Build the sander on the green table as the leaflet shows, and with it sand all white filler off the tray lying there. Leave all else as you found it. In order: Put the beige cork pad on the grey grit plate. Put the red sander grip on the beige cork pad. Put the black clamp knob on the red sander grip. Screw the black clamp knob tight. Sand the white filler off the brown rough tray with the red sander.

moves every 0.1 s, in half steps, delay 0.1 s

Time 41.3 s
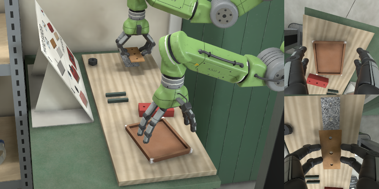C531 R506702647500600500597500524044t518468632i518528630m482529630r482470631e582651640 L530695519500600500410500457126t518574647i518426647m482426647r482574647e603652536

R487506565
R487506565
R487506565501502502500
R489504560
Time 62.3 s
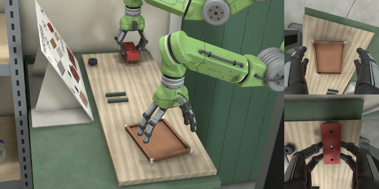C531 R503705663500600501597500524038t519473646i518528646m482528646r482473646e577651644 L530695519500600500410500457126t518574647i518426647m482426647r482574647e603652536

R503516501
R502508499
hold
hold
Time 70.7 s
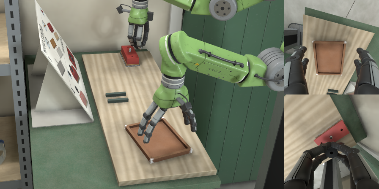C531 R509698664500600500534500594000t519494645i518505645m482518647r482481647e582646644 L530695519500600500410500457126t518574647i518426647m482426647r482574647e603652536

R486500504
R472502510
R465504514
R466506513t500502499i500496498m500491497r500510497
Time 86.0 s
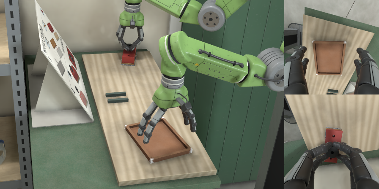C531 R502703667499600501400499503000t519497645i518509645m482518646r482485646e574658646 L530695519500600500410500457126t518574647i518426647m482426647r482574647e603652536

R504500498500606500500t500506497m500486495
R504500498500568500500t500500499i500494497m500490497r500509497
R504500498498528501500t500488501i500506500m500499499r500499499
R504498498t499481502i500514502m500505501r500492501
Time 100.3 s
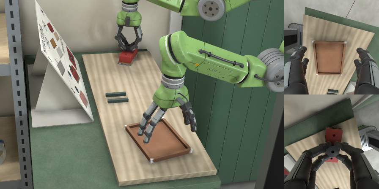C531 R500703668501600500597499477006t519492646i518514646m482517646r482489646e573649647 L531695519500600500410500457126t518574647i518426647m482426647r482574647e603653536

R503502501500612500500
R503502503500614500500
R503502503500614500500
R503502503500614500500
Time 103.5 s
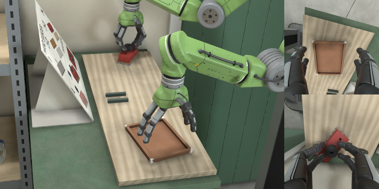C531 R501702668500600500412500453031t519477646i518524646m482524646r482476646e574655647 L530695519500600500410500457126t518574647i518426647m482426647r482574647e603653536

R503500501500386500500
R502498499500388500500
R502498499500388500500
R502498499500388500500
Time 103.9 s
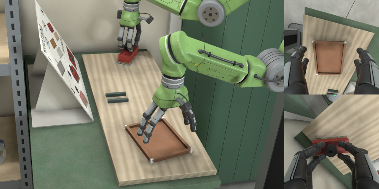C531 R501702668500600500473500404031t519477646i518524646m482524646r482476646e574653647 L530695519500600500410500457126t518574647i518426647m482426647r482574647e603653536

R502498499500386500500
R502498499500386500500
R502500499500388500500
R500498500500388500500
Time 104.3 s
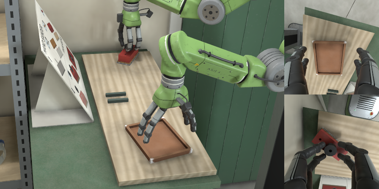C531 R501702668501600500550500414031t519477646i518524646m482524646r482476646e574651647 L530695519500600500410500457126t518574647i518426647m482426647r482574647e603653536

R500498500500388500500
R502498499500386500500
R504498498500386500500
R502498499499388503500
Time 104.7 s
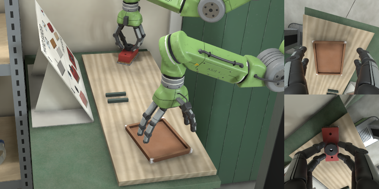C531 R501703668501600500597499477031t519477646i518524646m482524646r482476646e574649647 L530695519500600500410500457126t518574647i518426647m482426647r482574647e603653536

R502498499498388501500
R503498501500388500500
R502498499500386500500
R502498499501386502500
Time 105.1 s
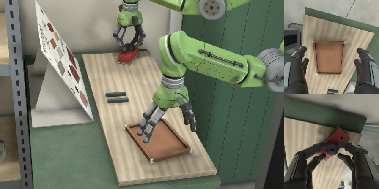C531 R501702668501600500584499554031t519477646i518524646m482524646r482476646e574647647 L530695519500600500410500457126t518574647i518426647m482426647r482574647e603653536

R500498500501388502500
R503500501500388500500t500504500i500495500m500495500r500504500
R503498501500388500500
R503498501500412500500i500495500r500504500
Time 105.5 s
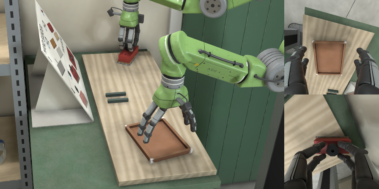C531 R500703668500600501519499598029t519477646i518523646m482523646r482477646e574645646 L530695519500600500410500457126t518574647i518426647m482426647r482574647e603653536

R502498499500454500500t500504500i500495500m500495500r500504500
R502500499i500495500m500495500r500504500
Rt500504500i500495500m500495500r500504500
R502500499t500504500i500498500m500501500r500504500
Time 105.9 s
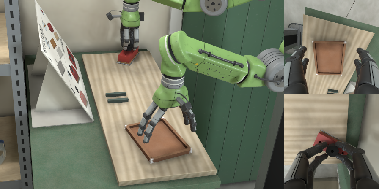C531 R500703669500600501478499598018t519483646i518517647m482518647r482482646e575643646 L530695519500600500410500457126t518574647i518426647m482426647r482574647e603653536

Ri500501500r500504501
R503500497t500504501i500501500r500501501
Rt500504501r500499500
R502500499t500504501
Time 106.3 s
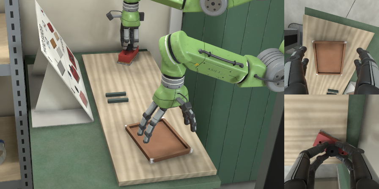C531 R500703669500600501479499598014t519487646i518517647m482518647r482485647e575644646 L530695519500600500410500457126t518574647i518426647m482426647r482574647e603653536

Rt500506500
Rt500503499i500496499m500496499r500504499
R502500499500524500500t500508496i500486495m500486495r500515495
R502502499500566500500t500514492i500477490m500477490r500523490e498498501 Le497502499
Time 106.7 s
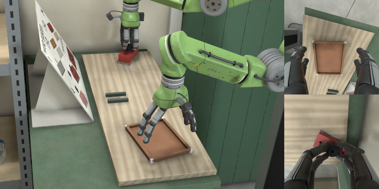C531 R500703668500600501479499598010t519491648i518517647m482519647r482484647e575644646 L530695519500600500410500457126t518574647i518426647m482426647r482574647e603653536

R501502497500598500500t499515492i500477490m500477490r500521490
R501502497500610500500t499515492i500477489m500476489r500521489
R499502498500610500500t499516491i500474487m500474488r500524488
R499500498500612500500t499518490i500471485m500471486r500527486
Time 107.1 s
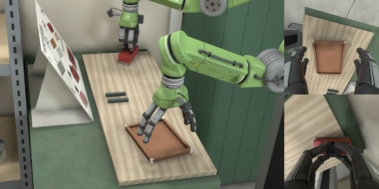C531 R500703668500600501537499593005t519493646i518514646m482516646r482489645e574644647 L530695519500600500410500457126t518574647i518426647m482426647r482574647e603653536

R501500497500612500500t499519489i500470484m500469484r500528485
R499500498501612502500
R499500498501610502500i500471484
R500500500500610500500
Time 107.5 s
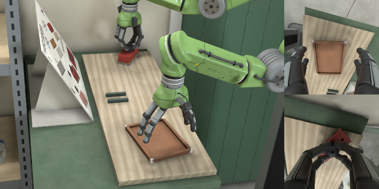C531 R500703669500600500592500538004t519493645i518513646m482516646r482489645e573647647 L530695519500600500410500457126t518574647i518426647m482426647r482574647e603653536

R500500500500612500500
R501500502500612500500
R501500502500612500500
R499500503500610500500
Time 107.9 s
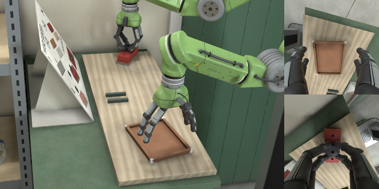C531 R500703669501600500592499461004t519493645i518513646m482516646r482489645e573649647 L531695519500600500410500457126t518574647i518426647m482426647r482574647e603653536

R499500503502612499500
R501502502502612499500
R502502504502610499500
R503504503500612500500
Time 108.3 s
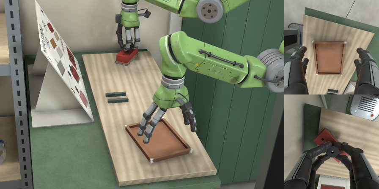C531 R499703669501600500537499407004t519493645i518513646m482516645r482489645e572651647 L530695519500600500410500457126t518574647i518426647m482426647r482574647e603653536

R503504503500612500500
R503506503500612500500
R504506505502610499500
R504506505502612499500
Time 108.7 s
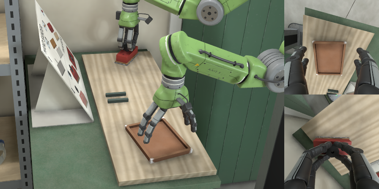C531 R500704669500600499459499409003t519494645i518513645m482515645r482489645e573653647 L531695518500600500410500457126t518574647i518426647m482426647r482574647e603653536

R503508503499612498500
R505508502499612498500
R506508504500612500500
R505508502500612500500
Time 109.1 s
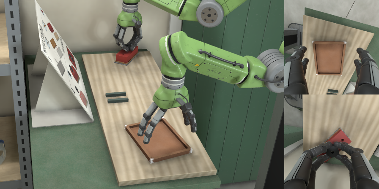C531 R500704669500600500406499465003t519493645i518513645m482515645r482489645e573655647 L531695518500600500410500457126t518574647i518426647m482426647r482574647e603653536

R507508501499612498500
R507508501499612498500
R506508499499588498500
R506508499500548500500
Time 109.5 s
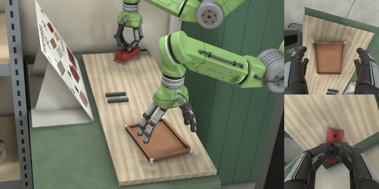C531 R500704669499600500409499542004t519493645i518513645m482516645r482489645e573656647 L530695519500600500410500457126t518574647i518426647m482426647r482574647e603653536

hold
hold
hold
hold
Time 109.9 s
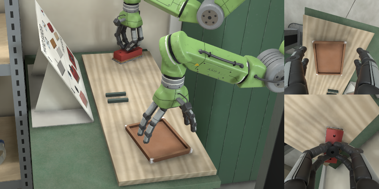C531 R500704669499600501420499559004t519493645i518513645m482516645r482489645e573657647 L531695519500600500410500457126t518574647i518426647m482426647r482574647e603653536

R504508498499530498500t499516492i500476488m500474488r500523488
R504508498499554498500t499511494i500483492m500481492r500517492
R504506498497544499500t500504498i500494498m500493498r500506498
R504504498t500500499i500501500m500499500r500499500
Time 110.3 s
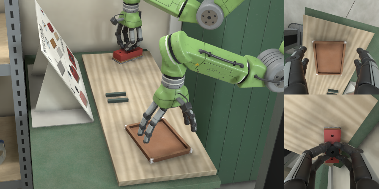C531 R500704669499600501435499576005t519492646i518513645m482516646r482489645e573657647 L531695519500600500410500457126t518574647i518426647m482426647r482574647e603653536

R504502498t500500499m500501500
R504500498t500499500i500502500m500501500r500498500
R503498501t500499500i500502500m500501499r500497500
R503496501t500493500i500506500m500504499r500493500
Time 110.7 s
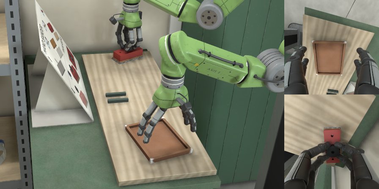C531 R500704669500600500437500578009t519490646i518515645m482519646r482487645e573657647 L530695519500600500410500457126t518574647i518426647m482426647r482574647e603653536

R504492500t500485500i500512501m500510500r500487501
R504492498500494500500i500513501m500511501r500487501
R500494500500466500500t499493501i500506501m500505501r500494501
R498498501500434500500t499503501i500497501m500498501r500502501
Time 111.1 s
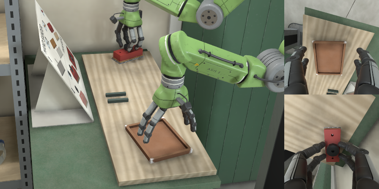C531 R500703669500600500435500576034t519476646i518526646m482528646r482475646e573657647 L530695519500600500410500457126t518574647i518426647m482426647r482574647e603653536

R499498503501416502500t500504500i500495500
R499498503500418500500t500505500i500495500m500495500r500505500
R501500502500446500500t500505500i500494500m500495500r500505500
Rm500495500r500505500
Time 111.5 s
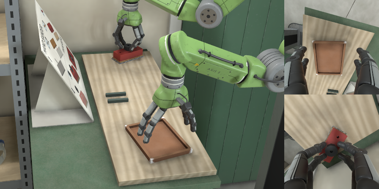C531 R500702669500600500405500530025t518480646i518522647m482524647r482479647e572656647 L530695519500600500410500457126t518574647i518426647m482426647r482574647e603653536

Rt500505500i500495500m500495500r500505500
Rt500501500i500494500m500495500r500505500
R502500499i500494500m500495500r500501500
Rt500499500i500494500m500495500
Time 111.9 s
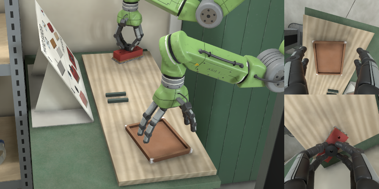C531 R500703669500600500404500526016t518484647i518516647m482518647r482483647e572655647 L531695519500600500410500457126t518574647i518426647m482426647r482574647e603653536

Ri500494500m500495500
Ri500499500m500495500
Rt500503499i500496498m500497499r500505498
Rt500508497i500491495m500492496r500512495
R504500498t500512495i500485493m500486493r500518493
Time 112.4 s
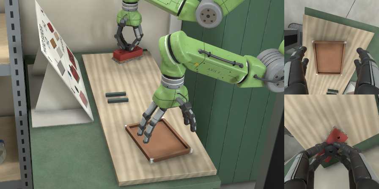C531 R500703669500600500404500527013t518483647i518512647m482515647r482482647e572655647 L530695519500600500410500457126t518574647i518426647m482426647r482574647e603653536

R502502499t500515494i500479490m500479490r500523490
R502504499t500515493i500478489m500477489r500523490
R502508499i500478489r500523490
R502510499500506500500t499516492i500475486m500475487r500526487
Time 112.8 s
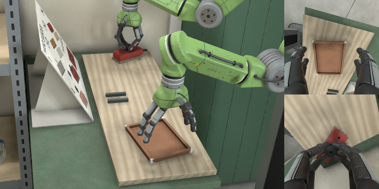C531 R500703669500600500404500527006t519487645i518509646m482513646r482485646e572656647 L530695519500600500410500457126t518574647i518426647m482426647r482574647e603653536

R504508498500534500500t499516492i500473484m500473485r500529485
R504508498500566500500t499517492i500472484m500471485r500531484
R504508498500584500500i500473484
R504508498500584500500t499515492
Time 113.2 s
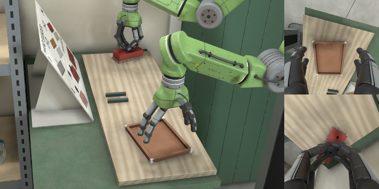C531 R500704669499600500412499547000t520491644i518507645m482512645r482485646e572656647 L531695519500600500410500457126t518574647i518426647m482426647r482574647e603653536

R504508500500556500500
R504508500497524499500
hold
hold
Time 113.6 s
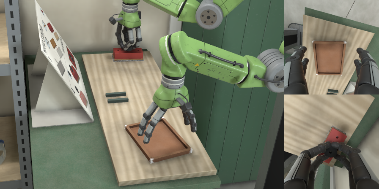C531 R499704669499600500436499577000t520492644i518507645m482512645r482485646e572656647 L531695519500600500410500457126t518574647i518426647m482426647r482574647e603653536

hold
Lt500502499i500498499m500498499r500502499
Lt500509496i500491496m500491496r500509496
Lt500518488i500481489m500481489r500519489
Lt500523484i500476485m500476485r500524485
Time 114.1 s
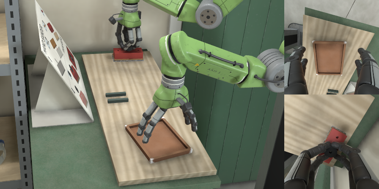C531 R499704669499600500436500577000t520492644i518507645m482512645r482485646e572656647 L531695519500600500410500457126t518580644i518421644m482421644r482579644e603653536

Lt500519485i500480486m500480486r500520486
hold
Lt500503496
hold
